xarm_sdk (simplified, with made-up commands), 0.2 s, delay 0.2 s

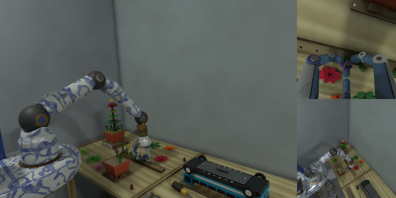R 587 -46 29, 0 -1 -100, 26 96 0, 23, tips 0 -19 132, 17 10 133, -17 10 133. Base. Camera -190 -902 599, 69 70 -18, 70 -71 -6
arm.set_servo_cartesian([586.7, -46.0, 29.4, -179.7, 0.2, 164.8])
arm.set_gripper_position(138)
arm.move_thumb(0.0, -19.2, 132.2)
arm.move_index(17.1, 9.6, 132.8)
arm.move_middle(-17.2, 9.6, 132.8)
base.move(0.0, 0.0, 0.0)

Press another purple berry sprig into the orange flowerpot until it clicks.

arm.set_servo_cartesian([586.0, -46.6, 23.1, -179.8, 0.4, 164.8])
arm.set_gripper_position(57)
arm.move_thumb(0.0, -13.4, 132.9)
arm.move_index(9.9, 6.3, 132.8)
arm.move_middle(-9.5, 5.2, 132.9)
base.move(0.1, 0.1, 0.0)
